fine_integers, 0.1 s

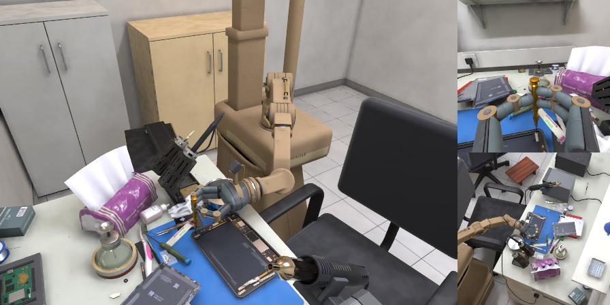R 402 -473 847, -5 -100 1, -100 5 0, 2, tips 0 -7 107, 10 10 110, -10 10 111. Camera 892 -659 1337, -73 40 -55, 49 87 0
40231,-47336,84683,11593,-12283,11786,235,0,-713,10659,967,972,11028,-967,951,11067

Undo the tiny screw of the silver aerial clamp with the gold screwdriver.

40273,-47360,84697,11586,-12277,11800,0,0,797,8950,967,-243,10415,-967,-314,10465
